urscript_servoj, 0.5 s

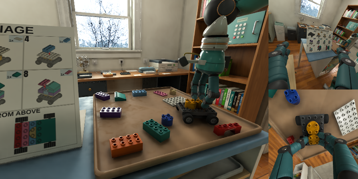R joints 65 120 -77 131 -83 61 -103, 269 -453 940, 4 -2 -100, 64 -77 4, 22, tips 0 -21 144, 12 18 146, -12 19 146. L joints 18 63 43 88 -59 88 -121, 422 456 1197, 58 -79 -19, -76 -61 22, 126, tips 0 75 145, 12 -74 147, -12 -74 147. Torso joints 481. Base. Head -45 17. Camera 174 -66 1081, 67 -68 -29, -71 -70 0
servoj([1.1391, 2.0986, -1.3417, 2.2807, -1.4531, 1.0671, -1.7939]) # right
rq_move(210) # right
set_thumb([0.000, -0.021, 0.144]) # right
set_index([0.012, 0.018, 0.146]) # right
set_middle([-0.012, 0.019, 0.146]) # right
servoj([0.3227, 1.0925, 0.7423, 1.5395, -1.0273, 1.5379, -2.1189]) # left
rq_move(0) # left
set_thumb([0.000, 0.075, 0.145]) # left
set_index([0.012, -0.074, 0.147]) # left
set_middle([-0.012, -0.074, 0.147]) # left
set_torso([0.481])
set_base([0.000, 0.000, 0.0000])
set_head([-0.7909, 0.2967])

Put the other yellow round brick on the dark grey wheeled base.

servoj([1.1373, 2.0965, -1.3412, 2.2824, -1.4583, 1.0680, -1.7892]) # right
rq_move(190) # right
set_thumb([0.000, -0.025, 0.145]) # right
set_index([0.012, 0.023, 0.146]) # right
set_middle([-0.012, 0.024, 0.146]) # right
set_base([0.000, 0.000, 0.0002])
